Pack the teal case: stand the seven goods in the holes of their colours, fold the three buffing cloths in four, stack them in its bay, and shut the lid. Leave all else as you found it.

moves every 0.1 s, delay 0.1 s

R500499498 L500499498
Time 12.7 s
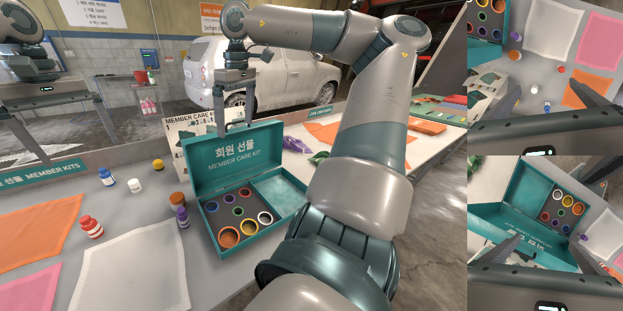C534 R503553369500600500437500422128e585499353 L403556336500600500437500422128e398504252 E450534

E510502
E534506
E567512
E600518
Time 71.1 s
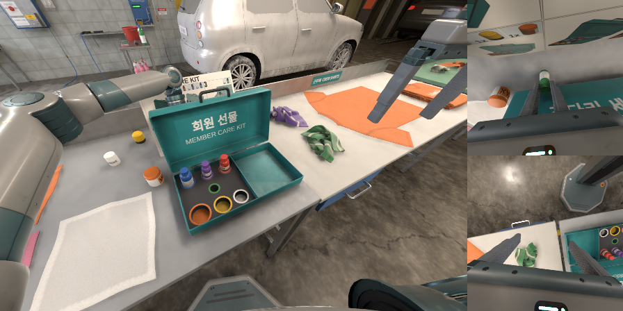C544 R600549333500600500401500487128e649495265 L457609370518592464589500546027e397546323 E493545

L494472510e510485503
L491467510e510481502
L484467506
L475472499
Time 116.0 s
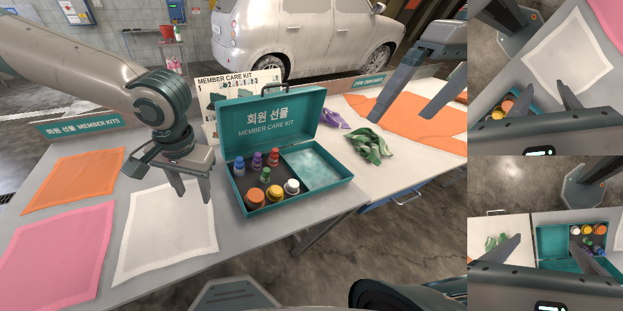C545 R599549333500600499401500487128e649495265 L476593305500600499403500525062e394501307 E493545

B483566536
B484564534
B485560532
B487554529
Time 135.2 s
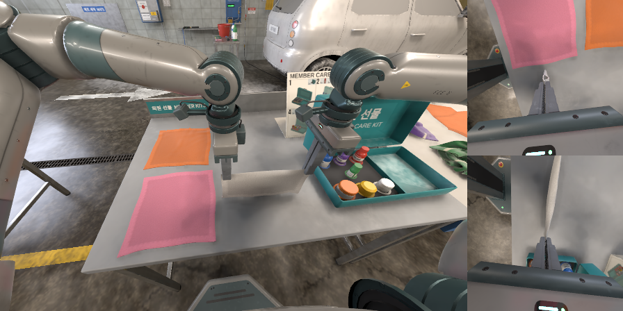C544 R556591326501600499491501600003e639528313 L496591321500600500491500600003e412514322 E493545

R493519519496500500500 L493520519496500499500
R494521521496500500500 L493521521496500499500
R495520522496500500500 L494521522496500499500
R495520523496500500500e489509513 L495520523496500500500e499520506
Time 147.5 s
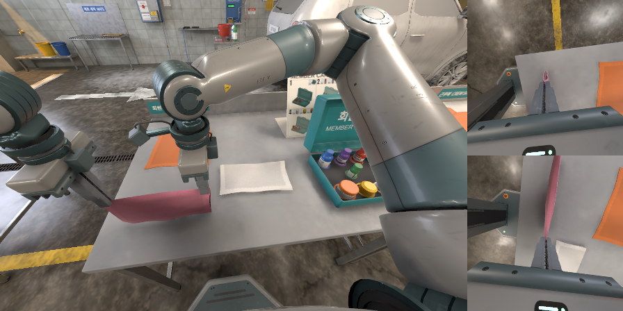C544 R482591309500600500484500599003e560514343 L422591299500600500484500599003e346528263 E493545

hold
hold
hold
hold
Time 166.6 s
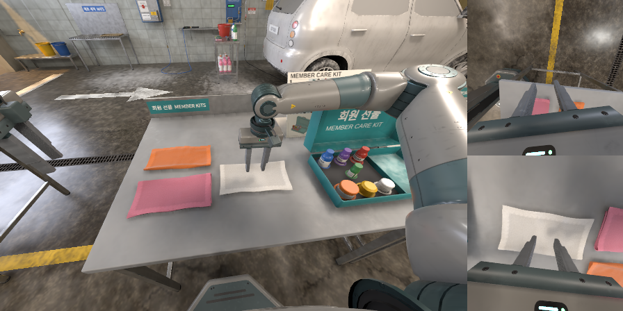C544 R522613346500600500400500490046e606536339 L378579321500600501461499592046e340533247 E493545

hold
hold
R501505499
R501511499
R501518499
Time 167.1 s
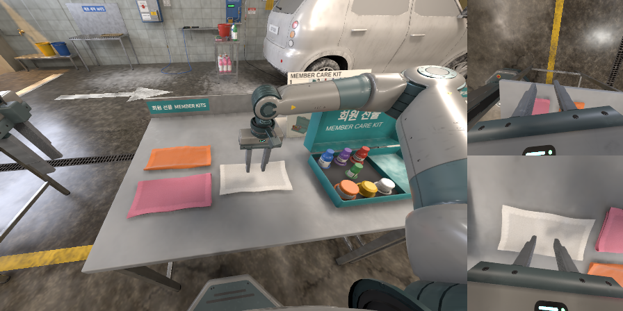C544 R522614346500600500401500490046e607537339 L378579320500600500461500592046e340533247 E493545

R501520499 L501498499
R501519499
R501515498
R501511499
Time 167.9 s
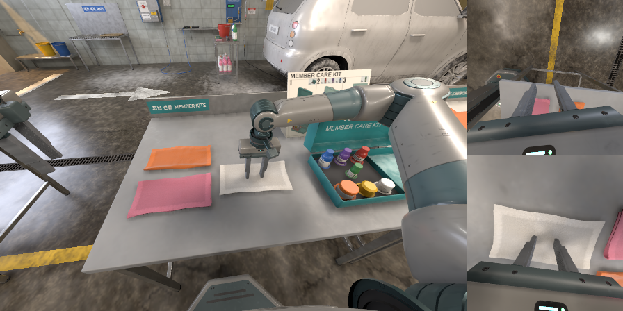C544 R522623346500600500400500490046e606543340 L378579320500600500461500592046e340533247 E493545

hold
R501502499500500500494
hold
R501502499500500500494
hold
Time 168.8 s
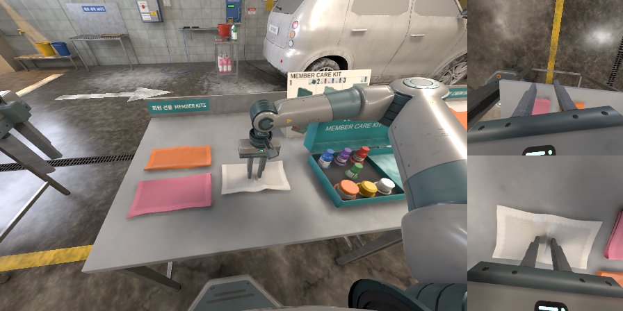C544 R522623346500600501400500490024e606543340 L378579320500600500461500592046e340533248 E493545

R501502500500500500494
hold
R501502499500500500494
hold
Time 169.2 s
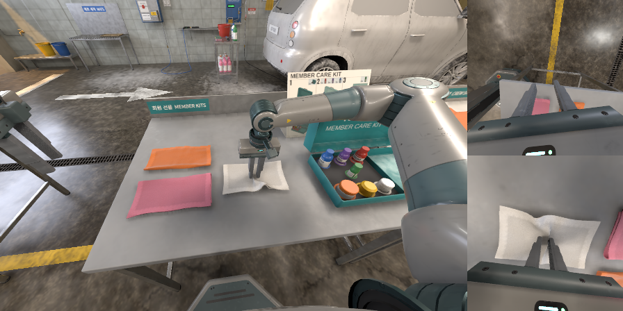C544 R522623346500600501400500490013e606543340 L378579321500600500461500592046e340533248 E493545

R501502499500500500496
hold
R501502499500500500497
hold
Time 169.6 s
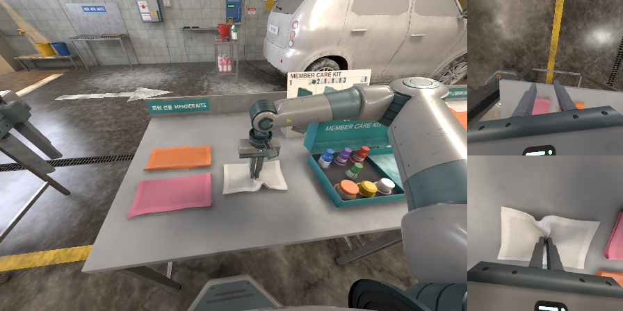C544 R522623346500600501400500490006e606543340 L378579321500600500461500592046e340533248 E493545

hold
hold
R501502499500500500497
R501502499500500500504
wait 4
R501495499
R501488499e501490499
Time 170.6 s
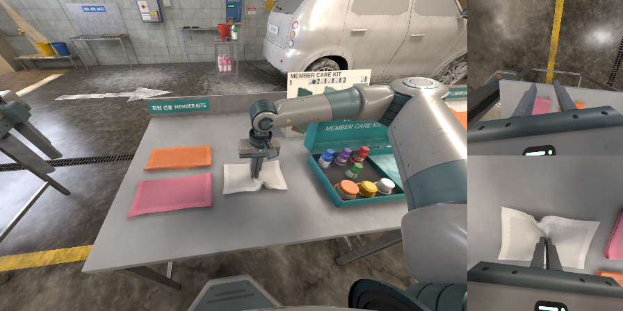C544 R522623346500600501400500490006e606543340 L378579320500600500461500592046e340533247 E493545

R501480499
R501475499
R502471498
R502469498
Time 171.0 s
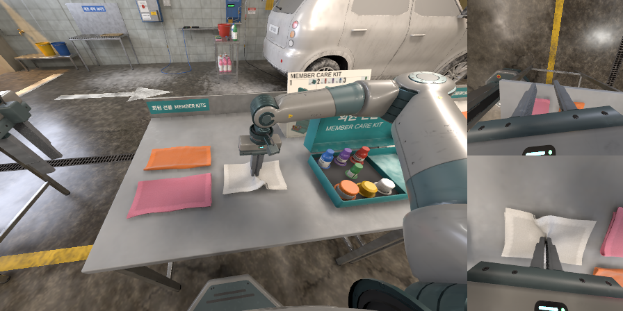C544 R522618346500600501400500490006e606539339 L378579320500600500461500592046e340533247 E493545

R503468497
R503468497
R503468497
R503468496
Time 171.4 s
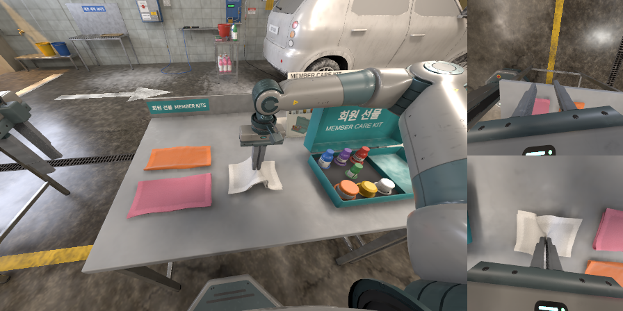C544 R523607345500600501400500490006e607532337 L378579320500600500461500592046e340533247 E493545

R502468496e501480495
R503468496
R503468497
R503469497
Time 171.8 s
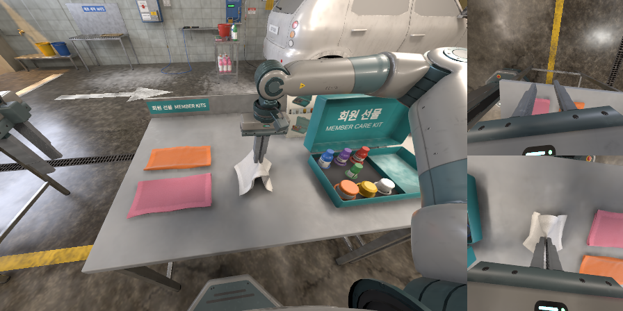C544 R523598344500600501400500490006e608527336 L378579320500600500461500592046e340533247 E493545

R502472497
R502477497
R502485498
hold
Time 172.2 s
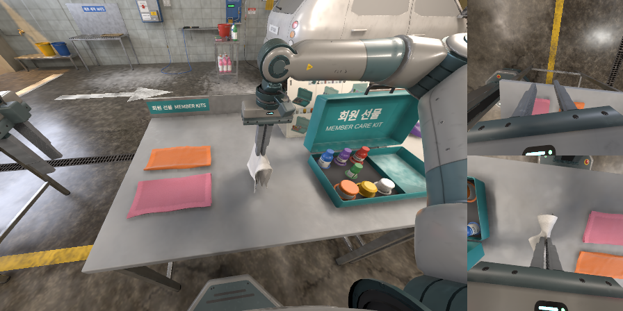C544 R523588344500600500400500490006e608523335 L378579320500600500461500592046e340533247 E493545

R501497499
hold
hold
hold
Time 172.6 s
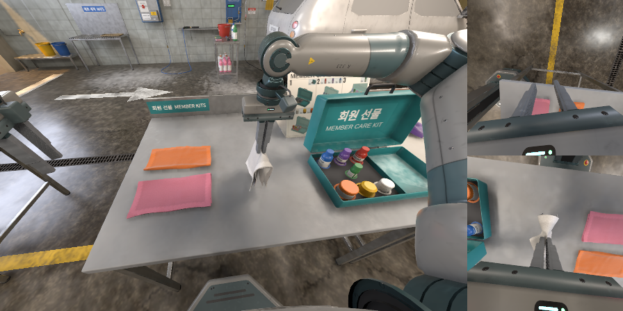C544 R523587344500600500400500490006e608522334 L378579320500600500461500592046e340533247 E493545

hold
hold
hold
hold
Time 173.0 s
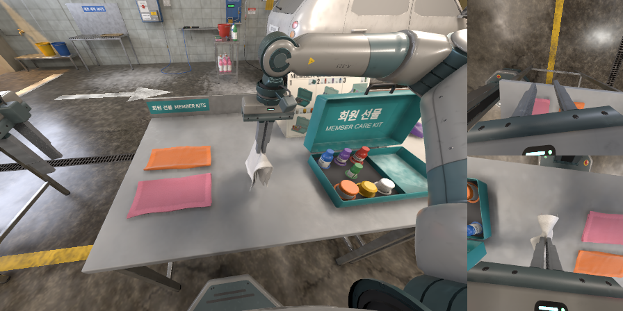C544 R523586344500600501400500490006e608522334 L378579320500600500461500592046e340533247 E493545

hold
hold
hold
hold
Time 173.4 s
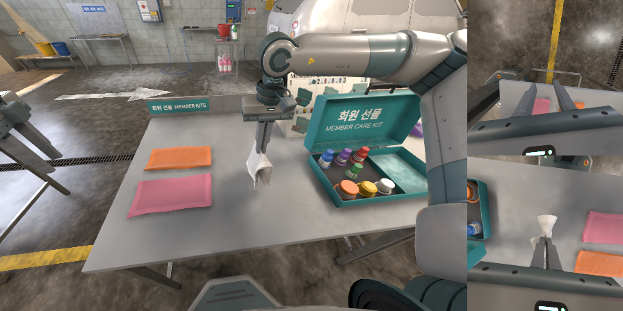C544 R523587344500600500400500490006e608522334 L378579320500600500461500592046e340533247 E493545

hold
hold
hold
R500499499 B500500499
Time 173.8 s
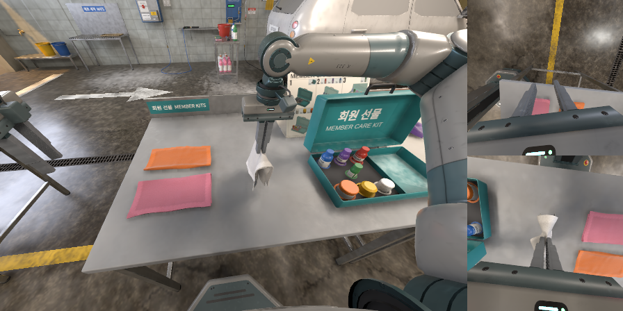C544 R523587344500600500400500490006e608522334 L378579320500600500461500592046e340533247 E493545

R499499499500499500500 B500500497
R497499500 B500500495
R495499500500498500500 B500500494
R492499501500498500500 B500500492
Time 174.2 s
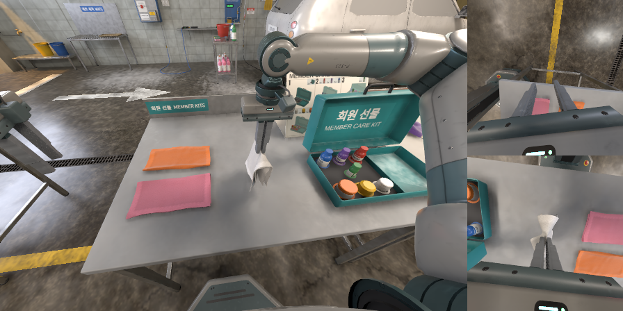C544 R523586344500600500401500490006e607522335 L378579320500600500461500592046e340533247 E493545

R489499501500497500500 B500500489
R487499501500497500500 B500500487
R486500501500497501500 B500500486
R484500501500496501500e484498506 B500500485
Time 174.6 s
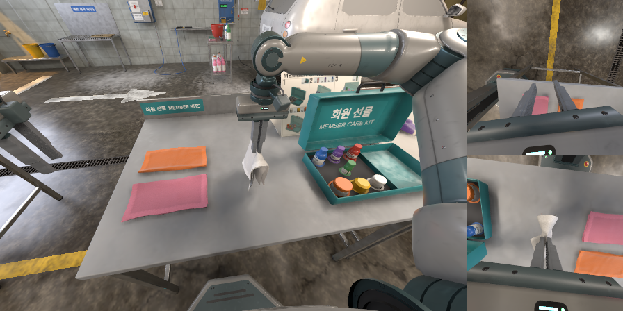C544 R519586344500600500401500487006e604522336 L378579320500600500461500592046e340533247 E493545

R482499501500496500500 B500500483
R481499501500495500500 B500500481
R479499500501495500500 B500500480
R478499500501495500500 B500500479
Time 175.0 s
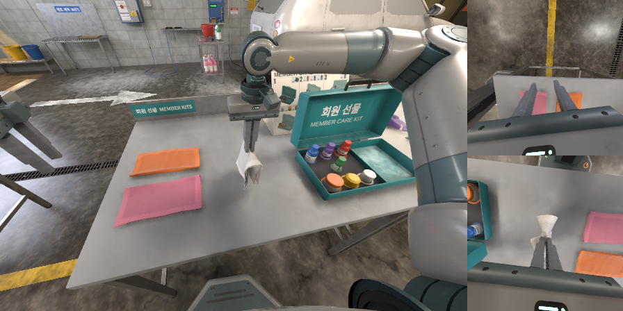C544 R513586345500600500402500482006e597520338 L378579320500600500461500592046e340533249 E493545

R476499500501494500500 B500500478
R475499500500494501500 B500500477
R474499499500494501500 B500500476
R474499499500494501500 B500500475
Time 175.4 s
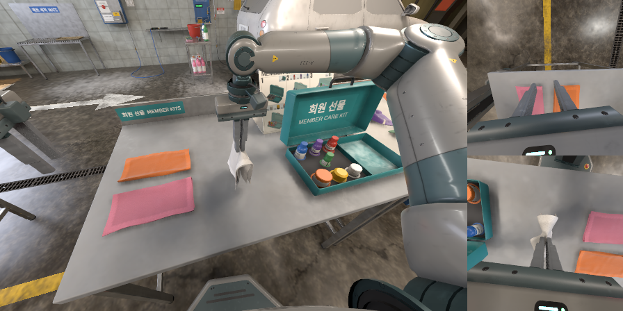C544 R504586345500600500403500475006e589521341 L378579320500600500461500592046e340533249 E493545

R473499498500494500500 B500500475
R473499498500494500500e471498506 B500500476
R473499497500494500500 B500500476
R473499497501494500500 B500500475
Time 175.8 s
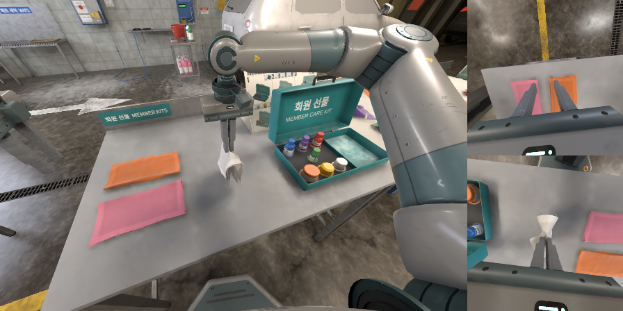C544 R496586345500600500405500469006e581520343 L378579320500600500461500592046e340533247 E493545

R473500496501493501500 B500500475
R474500496500493501500 B500500476
R475499496500494501500 B500500477
R476499495500494500500 B500500478
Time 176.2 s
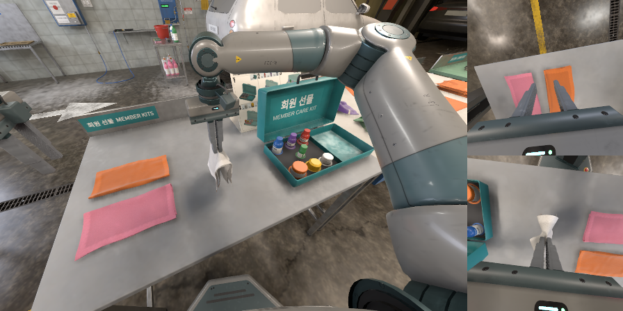C544 R487587344500600500407500462006e572520344 L378579320500600500461500592046e340533247 E493545

R477499495500495500500 B500500479
R478499494500495500500 B500500480
R480499495500495500500 B500500481
R481499495501495500500 B500500483
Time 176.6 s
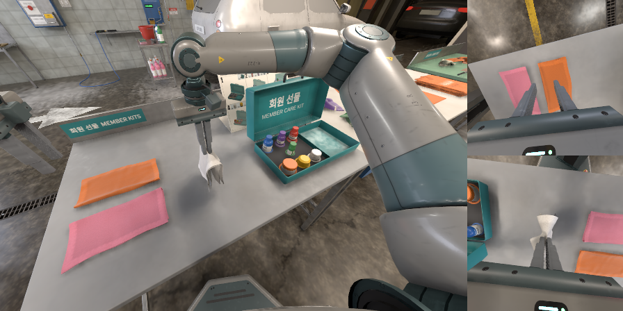C544 R479587342500600500410500457006e564521345 L378579320500600500461500592046e340533247 E493545

R483499495501496500500e480498499 B500500484
R485499495501496500500e482498499 B500500486
R487499495500497500500e485499499 B500500487
R489499496500497501500 B500500489
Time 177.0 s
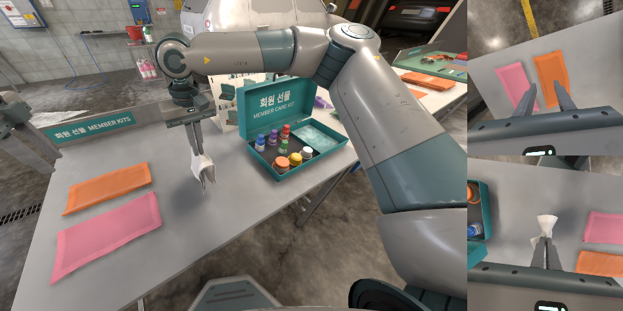C544 R473587341500600500412500452006e558520344 L378579320500600500461500592046e340533247 E493545

R491499496 B500500491
R493499497500498500500 B500500494
R495499497 B500500496
R497499498 B500500497
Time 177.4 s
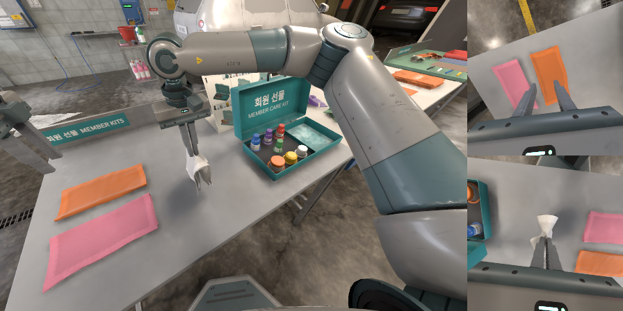C544 R469587340500600500414500449006e554520344 L378579320500600500461500592046e340533248 E493545

hold
hold
R501499499
hold
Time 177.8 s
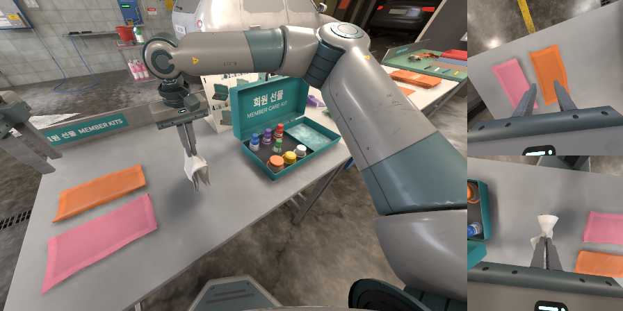C544 R468587340500600500414500449006e553520344 L379579320500600500461500592046e340533247 E493545

hold
hold
hold
hold
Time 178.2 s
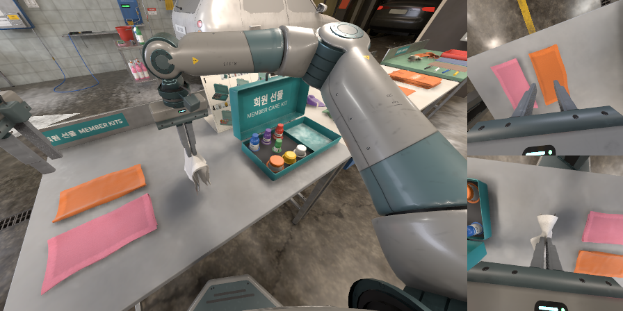C544 R468587340500600500414500449006e553520344 L379579320500600500461500592046e340533247 E493545

R509495500500503500500
R517489500500506500500
R530482501500510500500
R539477501500514500500
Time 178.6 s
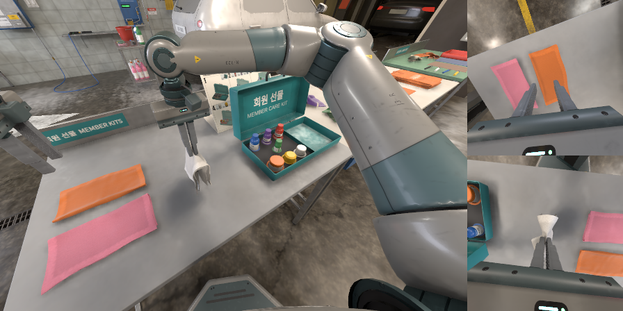C544 R470585340500600500413500451006e555519344 L379579320500600500461500592046e340533247 E493545

R547476502500517500500
R551477502500518500500
R555482501499518500500e551489491
R557488500499518500500e553491489
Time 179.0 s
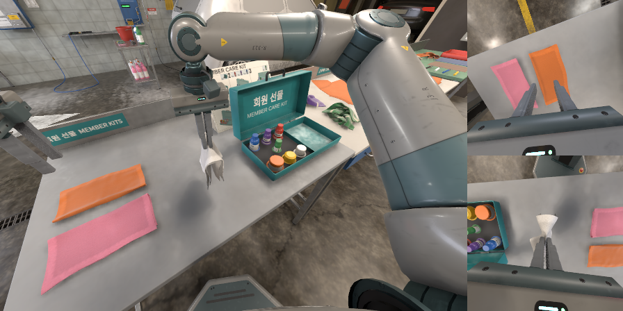C544 R486578341500600500405500469006e573514342 L379579320500600500461500592046e340533247 E493545

R558491500500519499500
R558493499500519499500
R558493499500519499500
R559494499500518500500
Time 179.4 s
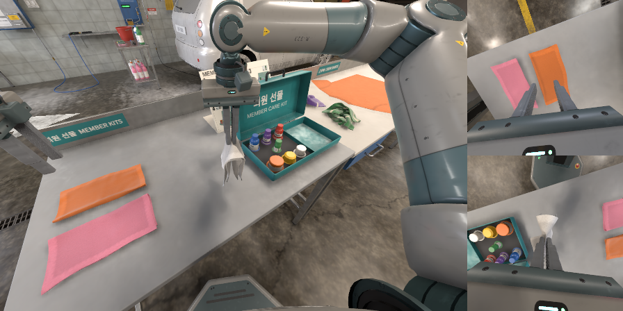C544 R502575341500600500401500487006e587513339 L378579320500600500461500592046e340533247 E493545

R559494499499518500500e554502479
R559494499499518500500e553502476
R558495501500518500500
R558496503500518499500
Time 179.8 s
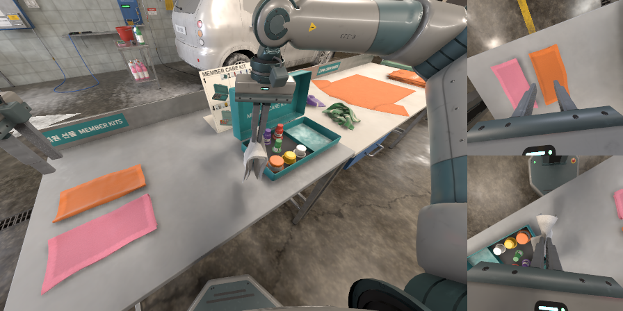C544 R523573342499600500401499511006e610513330 L378579320500600500461500592046e340533247 E493545

R557498507500518499500
R557500510500518499500e543511474
R557501512500517500500e541512473
R557502513500517500500e540513472
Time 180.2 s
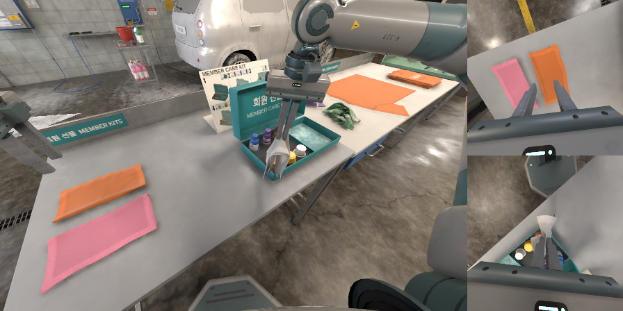C544 R539572344500600500404500528006e621516324 L378579320500600500461500592046e340533247 E493545

R557501513500517500500
R557502513500517499500
R557502513500517499500
R556502513500517499500
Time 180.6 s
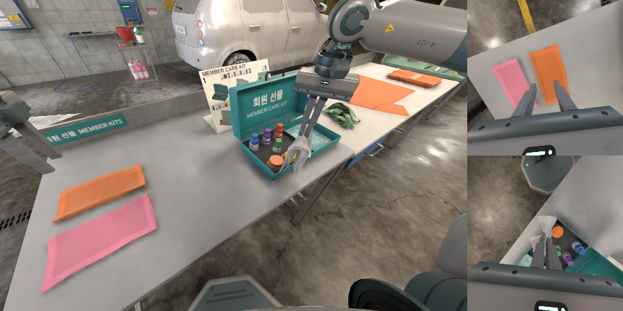C544 R558573349499600500411500546006e635521315 L378579320500600500461500592046e340533247 E493545

R556502513501517499500e526514475
R556502513501517499500e524512475
R555502514501516499500e522512476
R552503514500515500500e518511479
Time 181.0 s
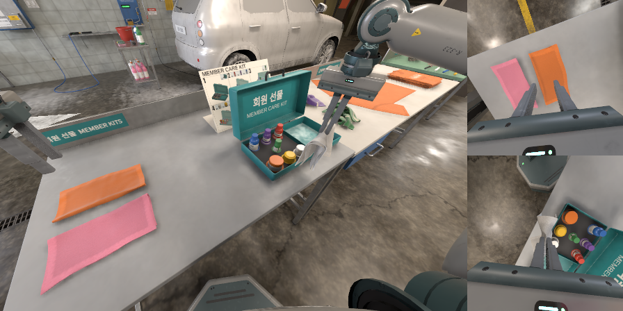C544 R576574354500600500422500562006e644526306 L378579320500600500461500592046e340533247 E493545

R547504514500513500500
R542505514500511499500
R538506515500508499500
R537507516501507499500
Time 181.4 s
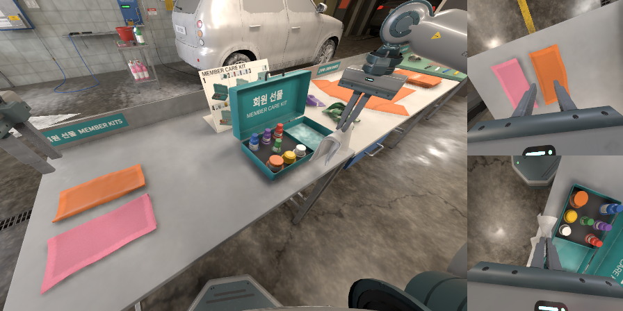C544 R592575359499600499432500574006e649529300 L378579321500600500461500592046e340533247 E493545

R536508516501507500500
R536508516501507500500
R535509516500507500500
R534510516500507499500
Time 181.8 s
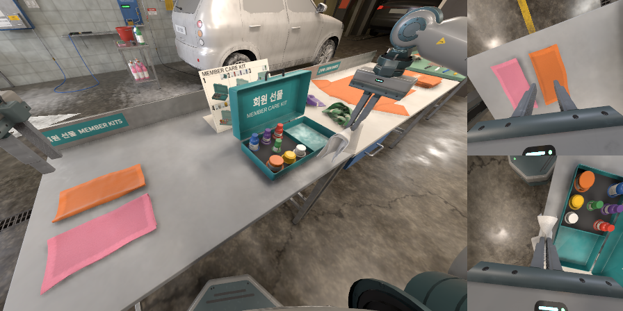C544 R606579366499600500439500579006e652533297 L378579321500600500461500592046e340533247 E493545

R529514515500506499500
R523518514501505499500e501504500
R515519510
R509517507
